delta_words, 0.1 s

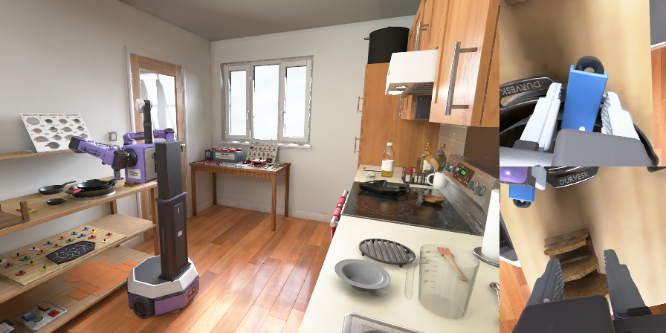R -1014 381 2163, -13 97 -23, -86 0 50, 44. L -1016 475 2019, 0 100 0, 65 -1 -76, 44. Base. Camera 574, 0 19 98, 100 0 0

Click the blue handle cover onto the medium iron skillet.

R right 0 L left 4 up 28 near 4 ccw 1 tipright 1 B500500500
